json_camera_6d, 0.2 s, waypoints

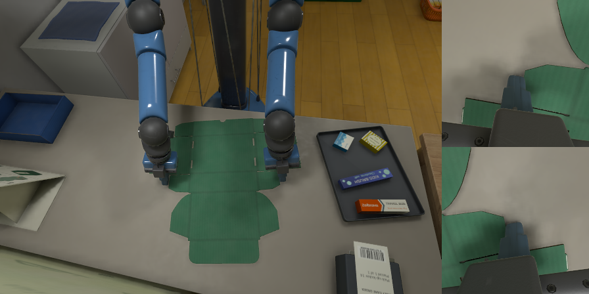R -185 110 767, -5 67 74, -100 -3 -4, 0. L 195 93 736, 22 66 72, -97 11 20, 0. Base. Camera 719, -9 -48 -87
{"right": {"position": [-0.185, 0.110, 0.767], "rotation": [0.009, 0.742, -0.671, -0.999, -0.026, -0.043], "gripper": 0.000}, "left": {"position": [0.195, 0.093, 0.736], "rotation": [-0.053, 0.746, -0.664, -0.973, 0.111, 0.203], "gripper": 0.000}, "base": [0.000, 0.000, 0.000]}

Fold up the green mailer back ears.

{"right": {"position": [-0.178, 0.111, 0.767], "rotation": [0.009, 0.743, -0.669, -0.999, -0.024, -0.041], "gripper": 0.000}, "left": {"position": [0.189, 0.095, 0.737], "rotation": [-0.054, 0.746, -0.663, -0.973, 0.110, 0.203], "gripper": 0.000}, "base": [0.000, 0.000, 0.000]}
